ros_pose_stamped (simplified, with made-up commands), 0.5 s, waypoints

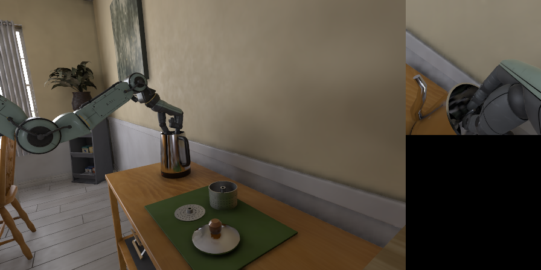R 771 246 175, 8 2 -100, 98 19 9, 1, tips 19 42 149, 22 71 150, 8 53 77, -14 50 68. Camera 559 -649 337, 36 92 -18, 93 -37 -5
pose: {position: {x: 0.7711, y: 0.2459, z: 0.1745}, orientation: {x: 0.637, y: 0.770, z: 0.035, w: 0.026}}
gripper: {position: 0.0013}
thumb: {thumb_x: 0.0194, thumb_y: 0.0417, thumb_z: 0.1490}
index: {index_x: 0.0216, index_y: 0.0711, index_z: 0.1505}
middle: {middle_x: 0.0082, middle_y: 0.0531, middle_z: 0.0767}
ring: {ring_x: -0.0137, ring_y: 0.0503, ring_z: 0.0678}

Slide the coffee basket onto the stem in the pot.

pose: {position: {x: 0.7713, y: 0.2459, z: 0.1834}, orientation: {x: 0.637, y: 0.770, z: 0.035, w: 0.026}}
gripper: {position: 0.0089}
thumb: {thumb_x: 0.0195, thumb_y: 0.0361, thumb_z: 0.1490}
index: {index_x: 0.0208, index_y: 0.0767, index_z: 0.1505}
middle: {middle_x: 0.0083, middle_y: 0.0518, middle_z: 0.0862}
ring: {ring_x: -0.0136, ring_y: 0.0488, ring_z: 0.0786}
